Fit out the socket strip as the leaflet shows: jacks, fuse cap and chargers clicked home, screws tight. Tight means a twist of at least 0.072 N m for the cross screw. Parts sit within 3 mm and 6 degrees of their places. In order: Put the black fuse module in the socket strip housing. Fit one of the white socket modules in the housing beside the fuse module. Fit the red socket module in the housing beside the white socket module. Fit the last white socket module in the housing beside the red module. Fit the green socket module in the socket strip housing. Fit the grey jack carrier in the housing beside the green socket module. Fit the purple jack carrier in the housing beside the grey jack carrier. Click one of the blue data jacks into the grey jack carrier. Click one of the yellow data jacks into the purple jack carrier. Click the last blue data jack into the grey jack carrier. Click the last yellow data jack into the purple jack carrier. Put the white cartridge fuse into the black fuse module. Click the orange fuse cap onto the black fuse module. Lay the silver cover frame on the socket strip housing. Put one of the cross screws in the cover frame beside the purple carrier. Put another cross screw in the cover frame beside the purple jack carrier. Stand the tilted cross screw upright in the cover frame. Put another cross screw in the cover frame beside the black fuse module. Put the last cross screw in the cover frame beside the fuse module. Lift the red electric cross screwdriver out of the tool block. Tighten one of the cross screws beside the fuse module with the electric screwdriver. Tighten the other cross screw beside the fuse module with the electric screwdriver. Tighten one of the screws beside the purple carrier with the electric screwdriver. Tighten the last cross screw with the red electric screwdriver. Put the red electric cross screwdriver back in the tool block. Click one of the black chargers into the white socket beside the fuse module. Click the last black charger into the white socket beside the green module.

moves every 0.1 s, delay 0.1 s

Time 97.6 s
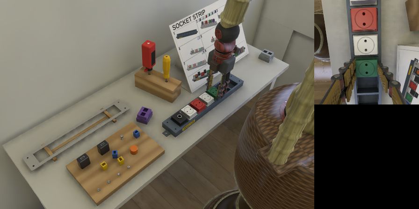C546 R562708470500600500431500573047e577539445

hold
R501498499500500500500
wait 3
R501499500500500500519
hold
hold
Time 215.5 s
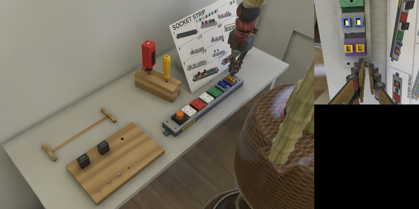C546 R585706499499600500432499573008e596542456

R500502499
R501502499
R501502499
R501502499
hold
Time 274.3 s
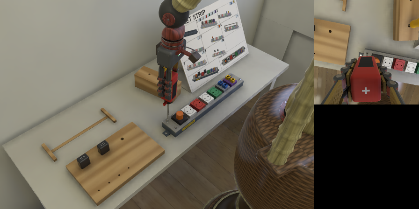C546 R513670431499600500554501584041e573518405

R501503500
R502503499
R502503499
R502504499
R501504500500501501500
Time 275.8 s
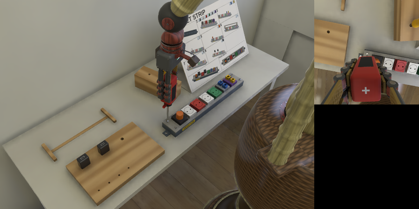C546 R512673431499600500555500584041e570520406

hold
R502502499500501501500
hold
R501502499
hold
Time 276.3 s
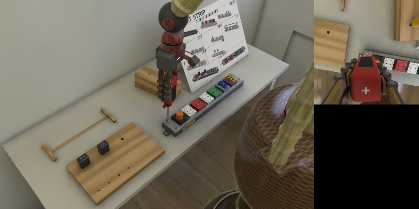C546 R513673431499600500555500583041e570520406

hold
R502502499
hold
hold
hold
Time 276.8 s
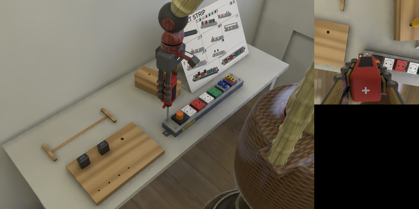C546 R513673431499600500555500583041e570520406

R501503499
R501502499500501500500
hold
R502502499
hold
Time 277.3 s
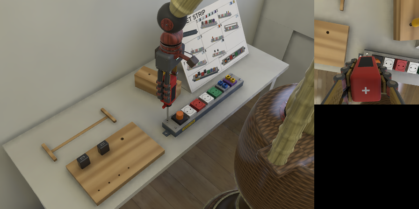C546 R512674431500600500556500583041e570520407

hold
R502503499
hold
R502502499
hold
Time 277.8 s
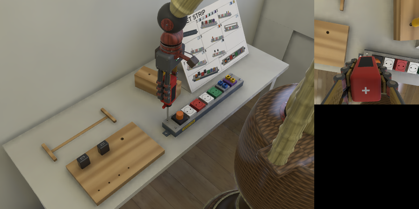C546 R512674431500600500556500583041e570521407

hold
R502502499500501501500
hold
R502503499
hold
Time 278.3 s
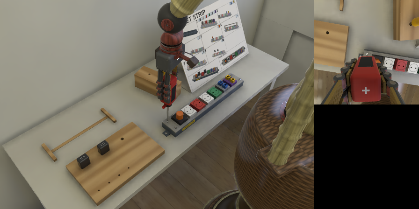C546 R512674431500600500556500583041e570521407

R502502499
hold
hold
R502502499
hold
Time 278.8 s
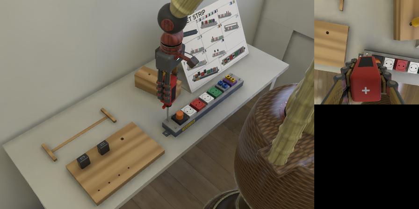C546 R512674431500600500556500583041e570521407

R502503499
R502502499500501501500
hold
R501497500500500500500
hold
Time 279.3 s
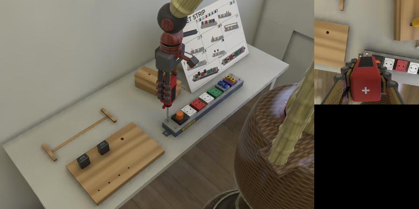C546 R512674431500600500555500584041e569521407

hold
hold
hold
hold
R502492499
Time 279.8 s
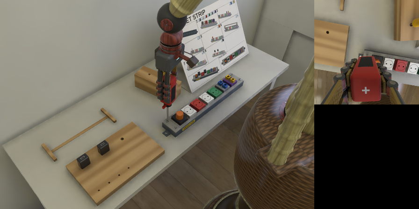C546 R512674431500600500555500583041e570521407

R502485499
R503474498500501500500
R506466494
R516480485500499500500
R522495478499498500500
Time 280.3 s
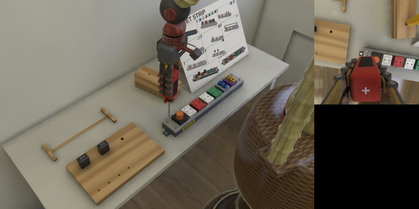C546 R514665429499600500556500583041e576516404

R518508481
R510514490
R504511497
R502503499
R502497499500500501500
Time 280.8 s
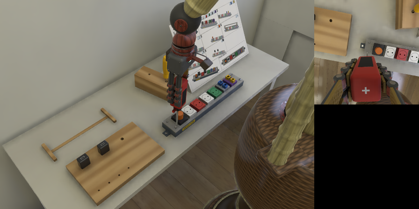C546 R520670423500600499555501584041e578516401

hold
hold
hold
hold
hold
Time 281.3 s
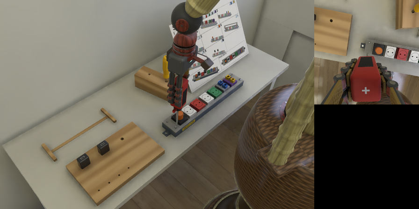C546 R521670423499600499555501584041e579516401

R501497501
R501497501500499500500
hold
hold
R501498499
R501500499
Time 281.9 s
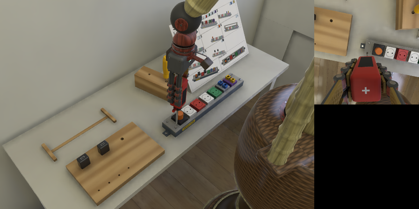C546 R520670423499600499554501584041e579516401

R501502500
R501503500
R501503500
R501503500
R501502500500501500500
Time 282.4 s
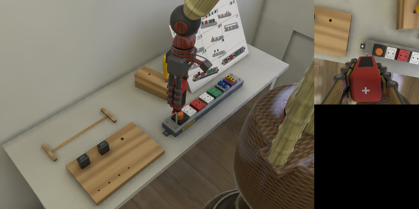C546 R520672423499600499554501584041e576517402

R502502499
R502504499
hold
hold
R502503499
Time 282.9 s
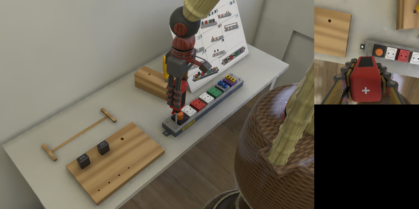C546 R520673423499600499555501584041e576518403

hold
hold
hold
hold
R503503499500501501500
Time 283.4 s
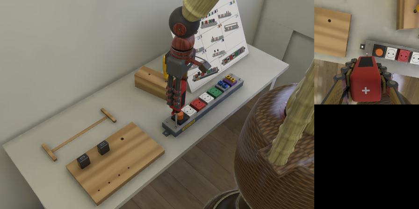C546 R520673423500600499555501584041e575518403

hold
hold
hold
hold
hold
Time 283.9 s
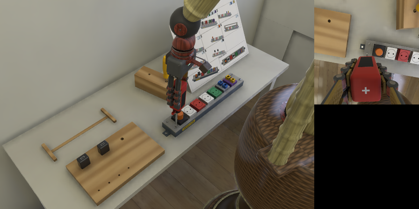C546 R520673423499600499555501583041e576518403

hold
R502503499
hold
hold
hold
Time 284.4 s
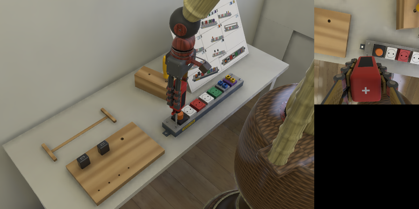C546 R520673423499600499555501583041e575518403

hold
hold
R502503499
R502503499500501501500
hold
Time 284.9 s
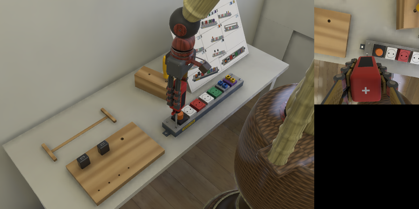C546 R520673423499600499556501583041e575518403

hold
hold
hold
R502503499
hold
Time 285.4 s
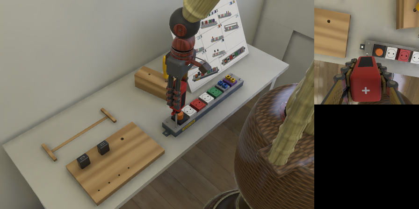C546 R520674423499600499556501583041e575518403

hold
hold
hold
R502503499
R502503499500501501500
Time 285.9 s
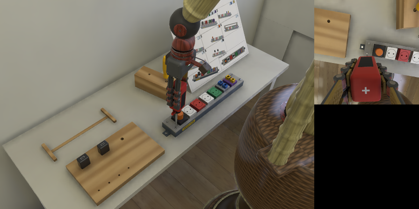C546 R520674423499600499556501583041e575518403

hold
hold
hold
hold
hold
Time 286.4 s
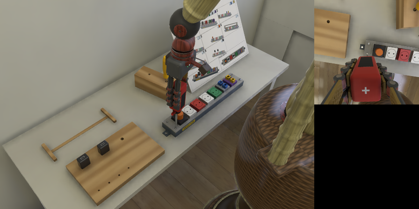C546 R520674423499600499557501582041e575518403

R502502499
R502503499500501500500
hold
hold
R501498500500500500500
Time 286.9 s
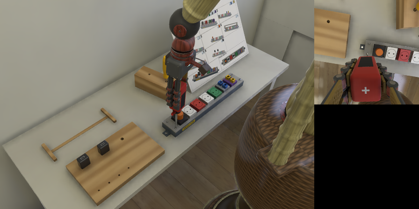C546 R520674423499600499556501583041e575518403

hold
hold
hold
hold
R501493499
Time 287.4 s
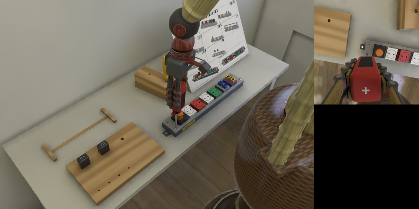C546 R520674423500600499555501584041e575518403

R502487499
R502476499
R503465501
R511462508
R525478515
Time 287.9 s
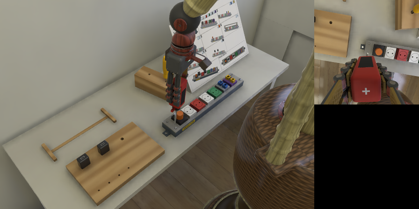C546 R520667424499600499556501583041e581515401

R533487524
R540492529
R544496530501499500500
R546497530
R546497530
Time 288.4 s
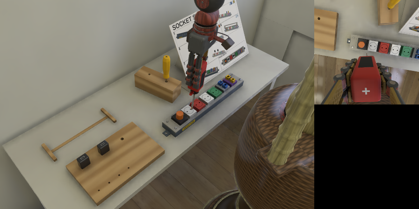C546 R538661436498600498556503583041e594511401

R545498532501499498500
R543498534
R541498536
R540498537
R540498538
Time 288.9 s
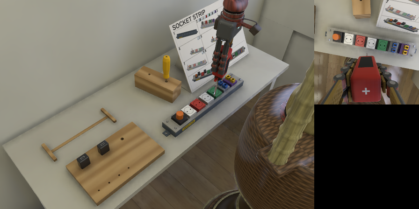C546 R562661455498600498555503583041e602510404

R539498540502499499500
R537499541
R536500541501499499500
R535503541
R533508539
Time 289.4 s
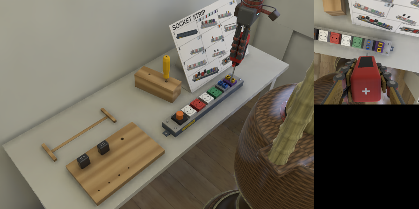C546 R581661477498600498554503584041e604512416

R529513535
R520517523
R511517512
R505510504
hold
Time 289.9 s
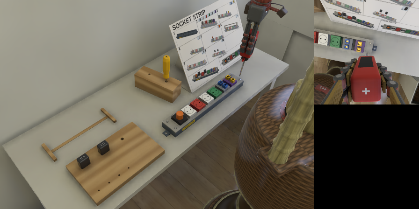C546 R592669490498600498554502584041e605517428

hold
hold
R500498499500499500500
R501499499
R502501497500500500500
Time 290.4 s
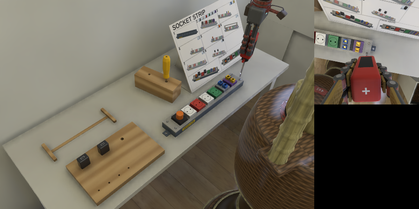C546 R592670490499600499553501585041e605517429

R502503497
R501504498
R501504499
R501503499
R501503499
